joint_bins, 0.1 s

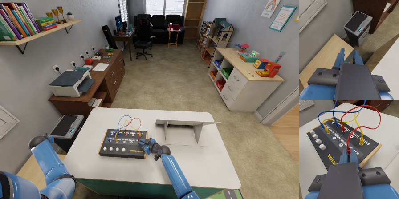R joints -26 1 85 43 -39 -52, 511 95 85, 49 70 -51, 82 -57 0, 11. L joints 54 24 70 2 -49 -30, 468 747 130, 43 56 -71, 51 -80 -32, 30. Torso joints 792. Base. Camera 112 5 887, 73 4 -68, 6 -100 0

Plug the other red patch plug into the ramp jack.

128 129 124 130 130 125 0 128 128 128 128 128 128 81 128 128 128 128
